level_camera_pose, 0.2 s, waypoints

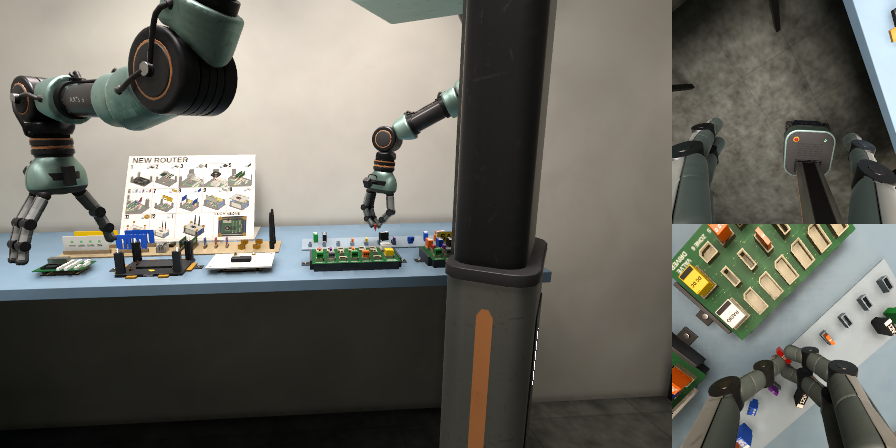R 114 251 1156, -12 99 0, -80 -9 60, 0, tips 0 -7 145, 12 8 146, -12 3 146. L -458 178 678, 0 100 0, 49 0 87, 126, tips 0 75 145, 12 -74 147, -12 -74 147. Base. Camera 334, 0 21 98, 100 1 0
R528563539488599500420491560000t500500500i500500500m500500500 L385545420500600500549500587126t500500500i500500500m500500500 B500500500

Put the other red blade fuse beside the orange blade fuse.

R524563525488599500421491561000t500504499i500497499m500499500
